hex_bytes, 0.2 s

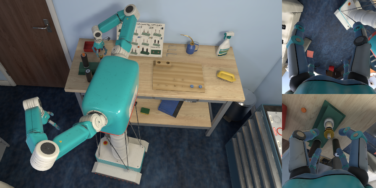R -291 1339 1314, 0 100 0, -23 0 -97, 63, tips 0 -38 123, 38 0 123, 0 38 123, -39 0 123. L -494 1159 570, 0 100 -1, 23 1 97, 126, tips 0 73 123, 73 0 123, 0 -73 123, -73 0 123. Base. Camera 1552, 2 83 56, 100 -3 0

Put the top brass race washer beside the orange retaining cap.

8107E080A8008008007E5800800800800800800800800800800800800800800800800800800000800800800800800800800800800800800800800800800
